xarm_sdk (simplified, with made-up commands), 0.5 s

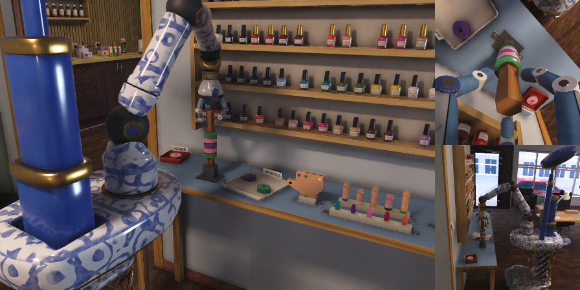R 506 43 228, -1 -1 -100, -25 97 0, 43, tips 0 -29 146, 25 15 146, -26 15 146. Base. Camera -602 -709 563, 80 52 -31, 55 -84 0
arm.set_servo_cartesian([506.2, 43.3, 228.2, -179.8, -0.6, -165.3])
arm.set_gripper_position(256)
arm.move_thumb(0.0, -29.3, 146.4)
arm.move_index(25.1, 14.9, 146.5)
arm.move_middle(-25.9, 14.6, 146.1)
base.move(0.0, 0.0, 0.0)

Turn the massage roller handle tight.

arm.set_servo_cartesian([506.3, 43.5, 228.0, -180.2, -0.5, -103.0])
arm.set_gripper_position(257)
arm.move_index(25.3, 14.5, 146.2)
arm.move_middle(-26.3, 15.2, 146.1)
base.move(-0.1, -0.1, 0.0)
